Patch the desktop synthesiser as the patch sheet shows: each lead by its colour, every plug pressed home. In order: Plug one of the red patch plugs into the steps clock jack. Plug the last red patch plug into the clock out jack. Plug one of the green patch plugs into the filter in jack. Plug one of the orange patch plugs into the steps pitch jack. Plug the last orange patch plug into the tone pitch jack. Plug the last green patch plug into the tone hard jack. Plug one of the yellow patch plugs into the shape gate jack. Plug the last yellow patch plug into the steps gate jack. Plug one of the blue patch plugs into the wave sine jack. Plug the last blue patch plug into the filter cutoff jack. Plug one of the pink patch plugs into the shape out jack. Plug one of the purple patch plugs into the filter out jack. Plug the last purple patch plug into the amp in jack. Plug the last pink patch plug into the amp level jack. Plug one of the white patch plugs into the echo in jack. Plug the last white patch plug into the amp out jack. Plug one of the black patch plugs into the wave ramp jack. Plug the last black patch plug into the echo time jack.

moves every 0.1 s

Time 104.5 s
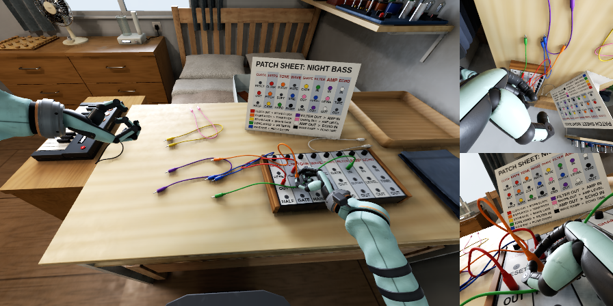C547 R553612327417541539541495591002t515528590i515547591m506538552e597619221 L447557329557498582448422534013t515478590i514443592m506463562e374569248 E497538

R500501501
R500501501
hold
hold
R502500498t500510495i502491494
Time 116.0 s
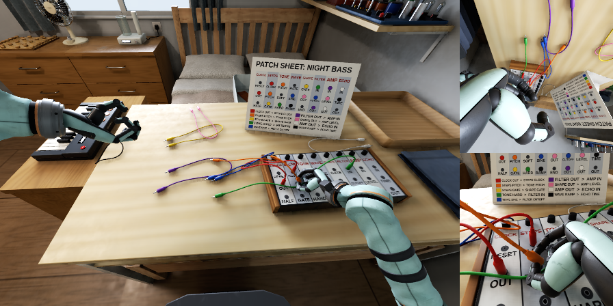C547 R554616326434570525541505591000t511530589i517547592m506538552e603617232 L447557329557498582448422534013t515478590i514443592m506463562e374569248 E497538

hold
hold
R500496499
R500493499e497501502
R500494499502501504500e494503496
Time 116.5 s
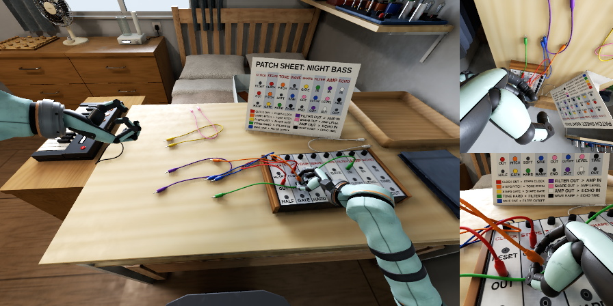C547 R554614326433570526541505591000t511530589i517547592m506538552e602617233 L447557329557498582448422534013t515478590i514443592m506463562e374569248 E497538

R499496498505501509500e493505489
R498497498506501512500e492506485
R498497498506501512500t502509496
R499497499505500510500
R499497499504500508500
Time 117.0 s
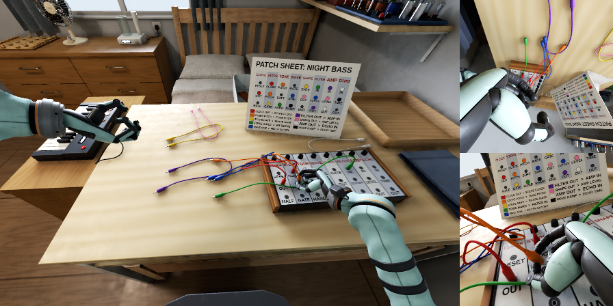C547 R553613326421552532541505591000t510530589i517547592m506538552e599619225 L447557329557498582448422534013t515478590i514443592m506463562e374569248 E497538

hold
hold
R500501498
R499502496
R499502496
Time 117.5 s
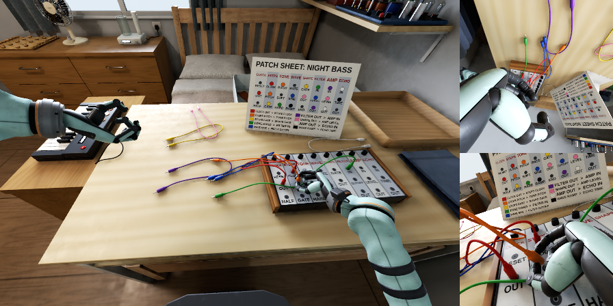C547 R552613325420550533541505591000t510530589i517547592m506538552e598619223 L447557329557498582448422534013t515478590i514443592m506463562e374569248 E497538

R500502498
hold
hold
hold
R500500499
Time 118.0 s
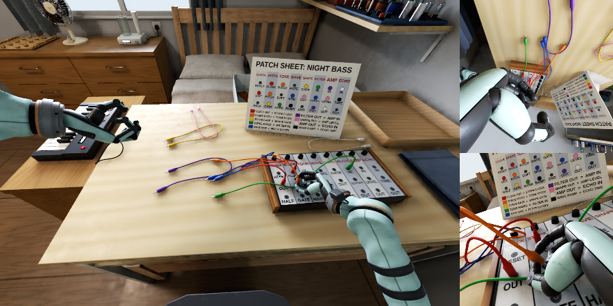C547 R552614325420550533541505591000t510530589i517547592m506538552e597620223 L447557329557498582448422534013t515478590i514443592m506463562e374569248 E497538

R501501499
R501501499
R501501499
hold
Rt505509497i500491495
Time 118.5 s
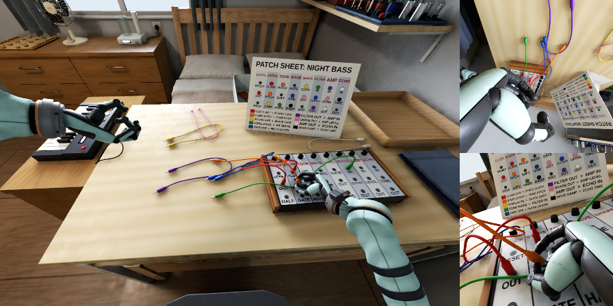C547 R552615325420550533541505591000t510530589i517547592m506538552e597620222 L447557329557498582448422534013t515478590i514443592m506463562e374569248 E497538

hold
Rt506510496i502490494
Rt506512495i503488493
Rt506515492i503486490
R501499499t506516491i504484489
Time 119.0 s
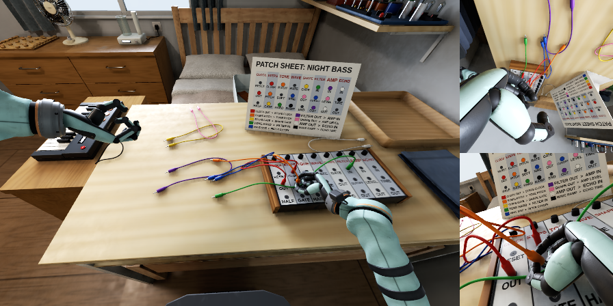C547 R552615325420550533541505591000t511531589i516546592m506538552e597620222 L447557329557498582448422534013t515478590i514443592m506463562e374569248 E497538

R502499500t506518490i504483488
R502499500t505515492i503487491
R502499500t504512494i502489493
R502499501t504511495i502490494
R502498501t504512494i502489493
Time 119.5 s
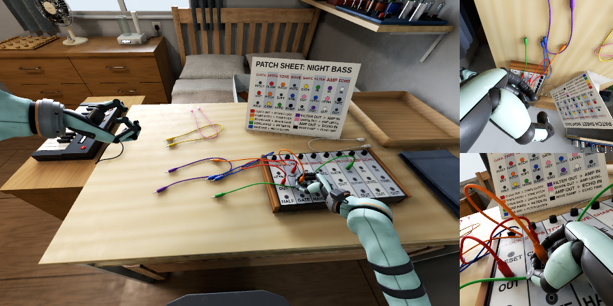C547 R553615326420550533541505591000t513535589i517541591m506538552e598619223 L447557329557498582448422534013t515478590i514443592m506463562e374569248 E497538

Ri502489492
Rt504513493i502488492
Rt504511494i502489493
Rt503508496i501492495
hold
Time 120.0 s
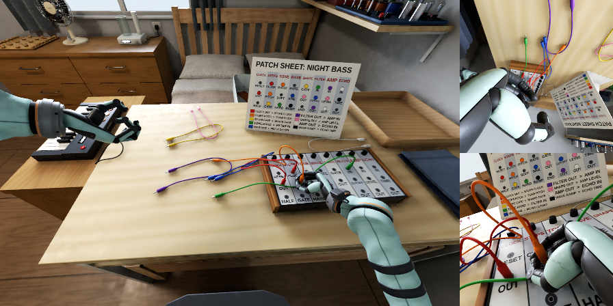C547 R553615326420550533541505591000t513535590i517541591m506538552e598619223 L447557329557498582448422534013t515478590i514443592m506463562e374569248 E497538

Rt503509495
Ri501492494
hold
R500498499
R499497500
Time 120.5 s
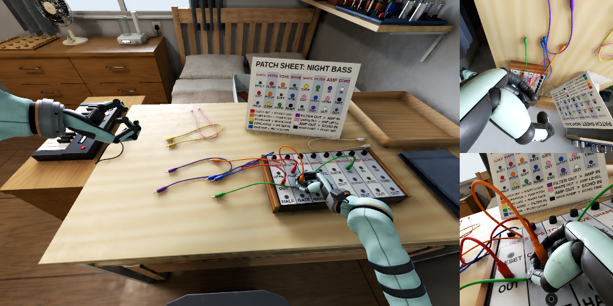C547 R553615326420550533541505591000t513535590i517541591m506538552e598619223 L447557329557498582448422534013t515478590i514443592m506463562e374569248 E497538

R498497500
R497497501
R496498501
R497499501
R498498500
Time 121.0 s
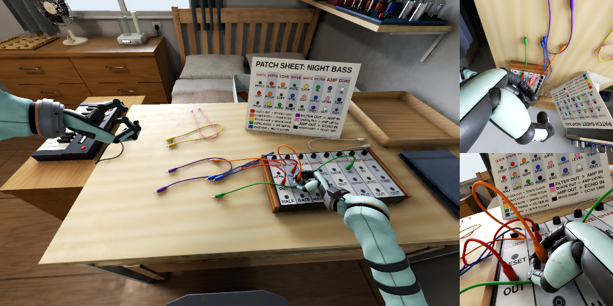C547 R551615327420550533541505591000t513535590i517541591m506538552e597620224 L447557329557498582448422534013t515478590i514443592m506463562e374569248 E497538

hold
hold
hold
R500500500
R500501500
R500501499
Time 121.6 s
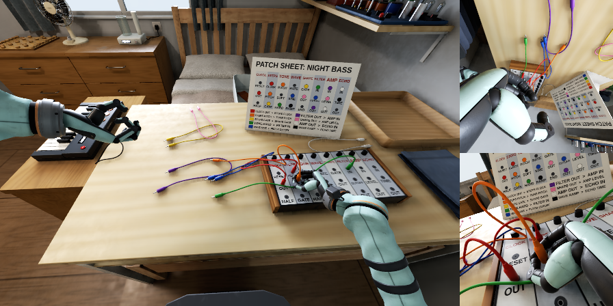C547 R551615327420550533541505591000t513535590i517541591m506538552e596620225 L447557329557498582448422534013t515478590i514443592m506463562e374569248 E497538

R500501499
R501501499
R502501499
R502501498
R501501498
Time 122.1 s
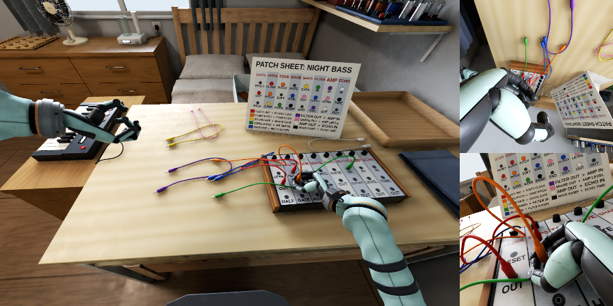C547 R551616326420550533541505591000t513535590i517541591m506538552e596620224 L447557329557498582448422534013t515478590i514443592m506463562e374569248 E497538

R501501499i502491493
R501501499t504512493i502489492
Rt504513492i502487490
Ri503487490
hold
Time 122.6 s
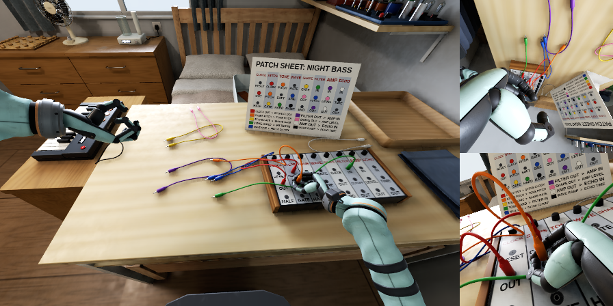C547 R552617326420550533541505591000t513535590i517541591m506538552e596620223 L447557329557498582448422534013t515478590i514443592m506463562e374569248 E497538

hold
Rt504512493i502489492m500499501
Rt503506497i501496496m500501503
Rt502498500i499504500m500499507
Rt502495500i499507500
Rt502495501m500499506
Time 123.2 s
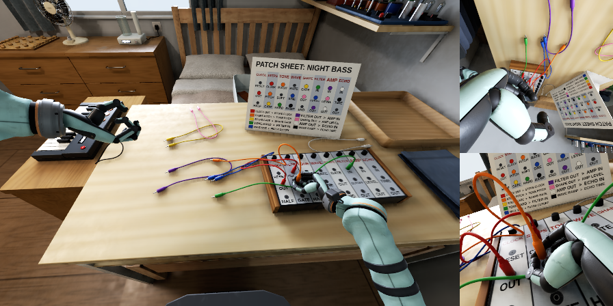C547 R552617326420550533541505591000t514534590i516545592m506537557e596620223 L447557329557498582448422534013t515478590i514443592m506463562e374569248 E497538

Ri499504500
Ri499502499m499500504
Rm499500505
Rm499500505
Rm500500505
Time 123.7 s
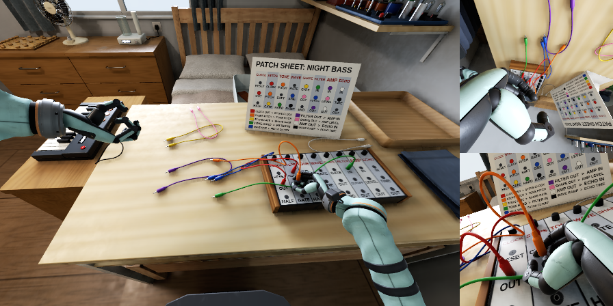C547 R552617326420550533541505591001t515530591i515550592m505536563e596620223 L447557329557498582448422534013t515478590i514443592m506463562e374569248 E497538

Ri500499500
R501498499i500498500m501500500
R501496499m500500497
R501494499
R501494499
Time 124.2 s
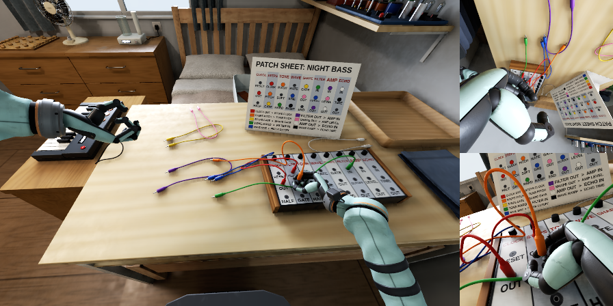C547 R552616326420550533541505591000t515530591i515549592m505536563e597620224 L447557329557498582448422534013t515478590i514443592m506463562e374569248 E497538

R500495499
R500496499
hold
hold
hold
R501501499
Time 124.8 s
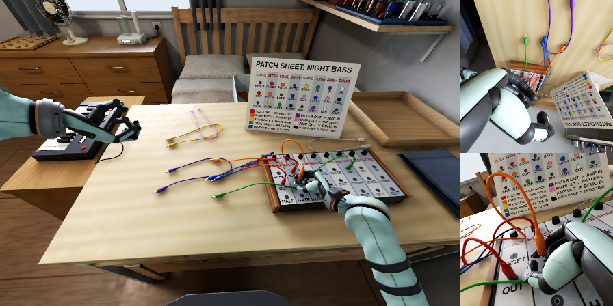C547 R552615326420550533541505591000t515530591i515548592m505536563e597620224 L447557329557498582448422534013t515478590i514443592m506463562e374569248 E497538

R501503499
R500504499
R500504499
R501503499
R501502499
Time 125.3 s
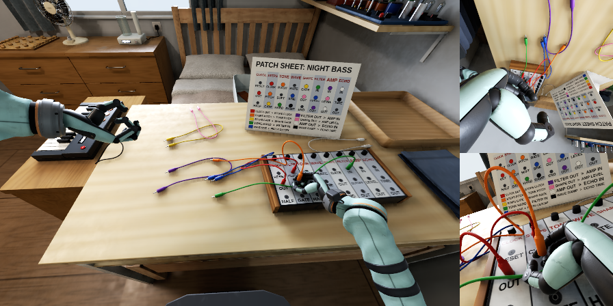C547 R552617326420550533541505591000t515530591i515548592m505536563e597620223 L447557329557498582448422534013t515478590i514443592m506463562e374569248 E497538

hold
hold
hold
R500501499501500499500m501501500
R500501499502500496500
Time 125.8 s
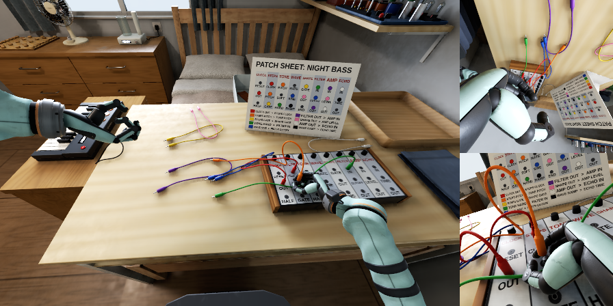C547 R552617326421551533541504591000t515530591i515548592m505536563e597620223 L447557329557498582448422534013t515478590i514443592m506463562e374569248 E497538

R500502499502500495500
R501503499501500495500
R501503499501501495500
R501503500501501496500
hold
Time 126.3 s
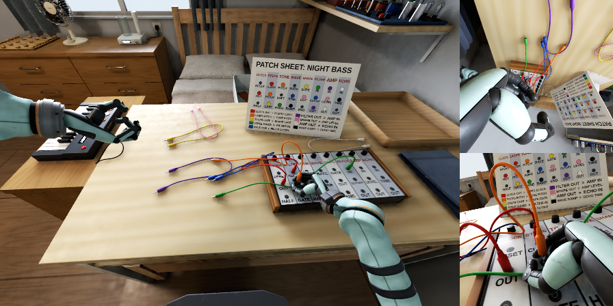C547 R552618327426557535541496591000t515530590i515548592m506537562e596621223 L448557329557498582448422534013t515478590i514443592m506463562e374569248 E497538

Rt499500500
hold
Rm499500500
Rt499497500i500503500
R502501499t498491500i499508500
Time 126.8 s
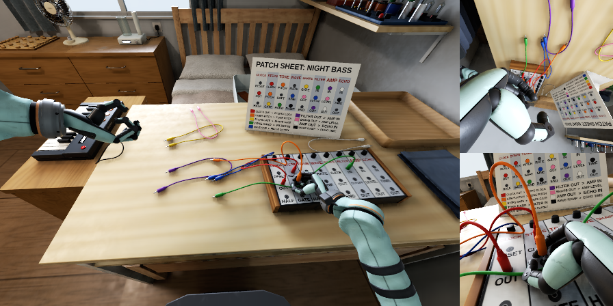C547 R552618327426558536541496591000t516530590i515549592m505537562e595621223 L447557330557498582448422534013t515478590i514443592m506463562e374569249 E497538

R502500499t498489500m500500501
R504499498t497488501
R505499497t497490502m500500501
R506500497t497492502
R506500497t497493501
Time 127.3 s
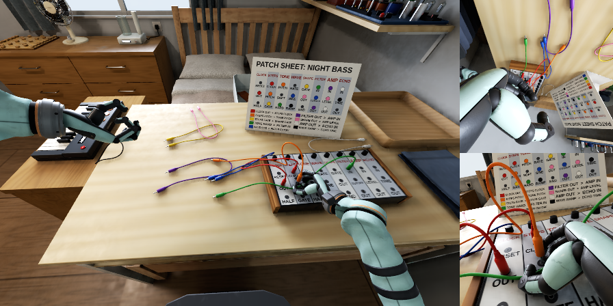C547 R553618326426557535541497591012t515522590i514556592m505536563e597620222 L448557329557498582448422534013t515478590i514443592m506463562e374569248 E497538

hold
Rt497495501
R503500497
Rt497496501
Rm500501499
R504499498500500501500t496497501
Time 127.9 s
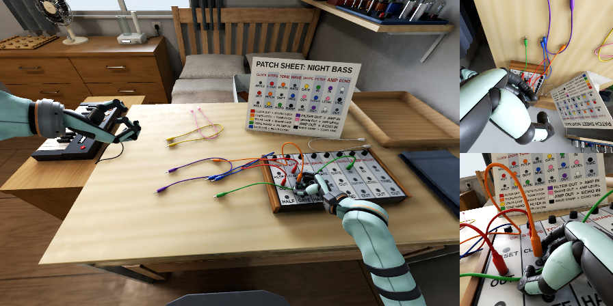C547 R554618326426557536541497591013t515521590i514556592m505536563e597620222 L448557329557498582448422534013t515478590i514443592m506463562e374569248 E497538

R505497500500500502500
R505494501499500503500t497498500
R505492501499500504500
R503491501499500506500t499501499
R502490501498500506500t502503500
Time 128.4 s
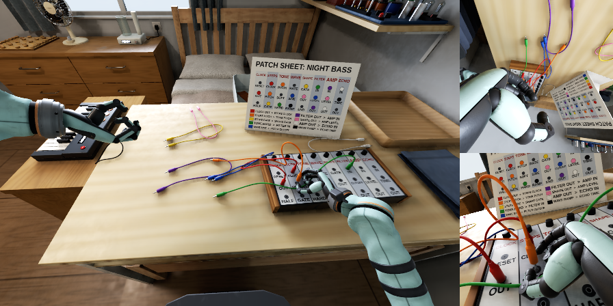C547 R555615327422553534541501591016t512519591i514556592m505537562e599619223 L447557329557498582448422534013t515478590i514443592m506463562e374569248 E497538

R501492500499499504500t502504500
R500495499500500503500t502503500m500499500
hold
hold
hold
R499498499
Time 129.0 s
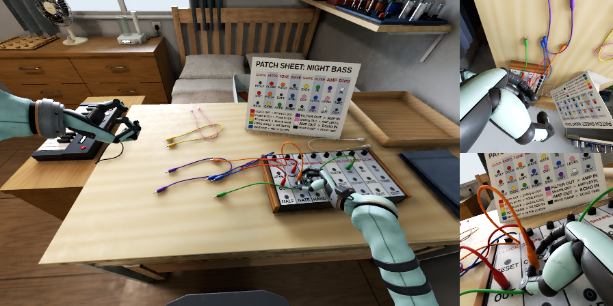C547 R555613327420550534541505591011t514522590i514556592m505536562e600618224 L447557329557498582448422534013t515478590i514443592m506463562e374569248 E497538

R498497498
R498497497
R498498497
hold
hold
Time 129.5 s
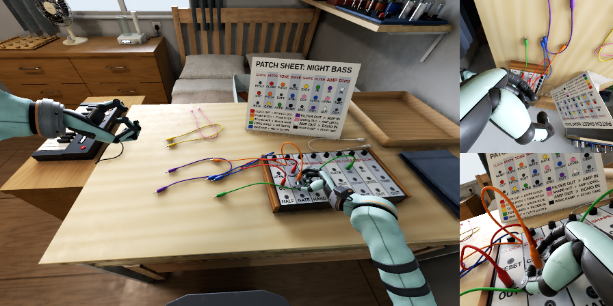C547 R554612326420550534541504591011t514522590i514556592m505536562e599619224 L447557329557498582448422534013t515478590i514443592m506463562e374569248 E497538

hold
Rt501504500i501495500
hold
Ri500495500
Rt500502500i500495500
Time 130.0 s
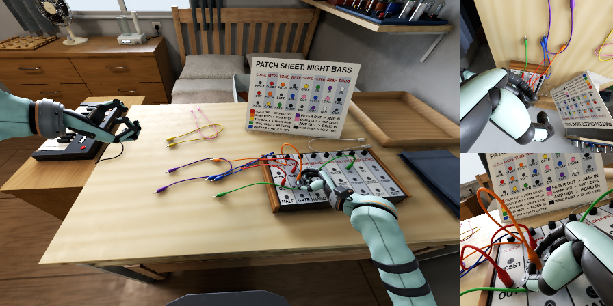C547 R554613326420550534541505591006t515526590i515552592m505536562e599619224 L447557329557498582448422534013t515478590i514443592m506463562e374569248 E497538

Rt500502500i501495500
Rt500502500i501495500
Rt500503500i501494500
Rt500502498i500496497
Rt501510494i502490492m500500498
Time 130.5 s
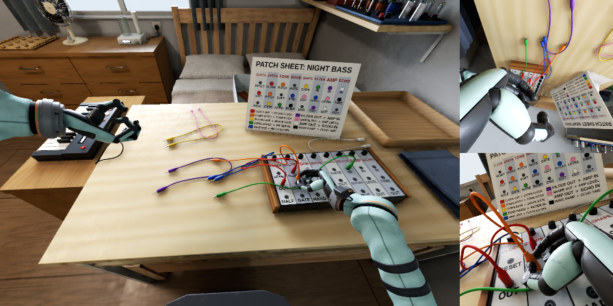C547 R554613326420550534541505591002t515527591i516547593m505536562e599619224 L447557329557498582448422534013t515478590i514443592m506463562e374569248 E497538

Rt502516489i503484487m500500497
Rt502518489i504483487
Rt502519489i504481487m500500497
Rt502515492i503484490m500500497
Rt501511495i502488493
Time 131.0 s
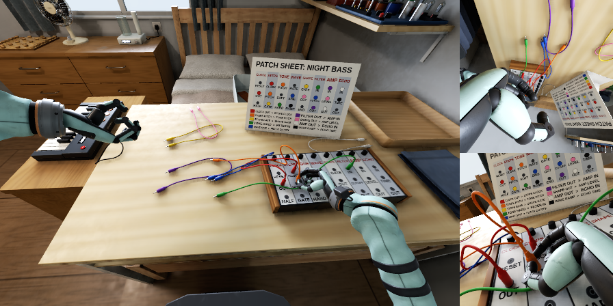C547 R554612326420550534541504591001t515528590i516547593m505536558e599619224 L447557329557498582448422534013t515478590i514443592m506463562e374569248 E497538

Rt501509496i502490494m500500497
hold
Rm500500498
hold
Rm500501498
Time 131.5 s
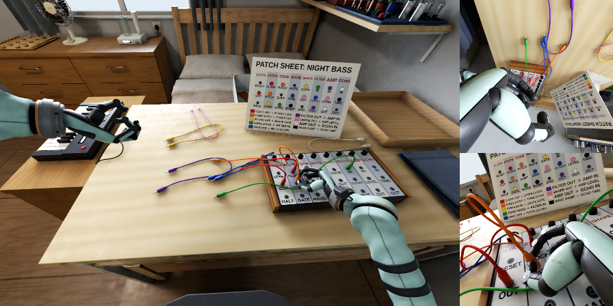C547 R554613326420550534541505591001t515528590i520546592m505536555e599619224 L447557329557498582448422534013t515478590i514443592m506463562e374569248 E497538

hold
hold
R500497499501500501500
R501497498502500501500
R501498498503500501500
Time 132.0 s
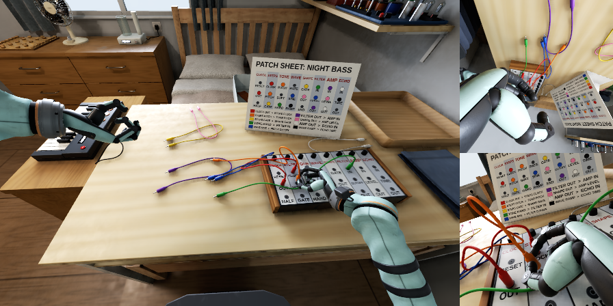C547 R554612326420549534541504591001t515528590i520546592m505537553e599619223 L447557329557498582448422534013t515478590i514443592m506463562e374569248 E497538

R500498497503500501500t503509496i498491494m500501500
R500499497503500501500
hold
R501498499501500501500i496491493
hold
